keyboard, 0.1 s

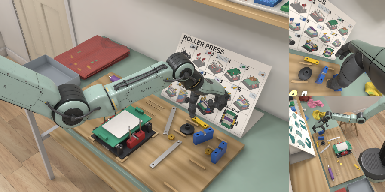R 185 786 896, 0 100 0, 91 0 42, 88, tips 19 3 149, 31 109 150, 8 110 150, -13 48 80. Base. Camera 965, -3 62 78, 100 4 0

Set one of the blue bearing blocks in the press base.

> f10
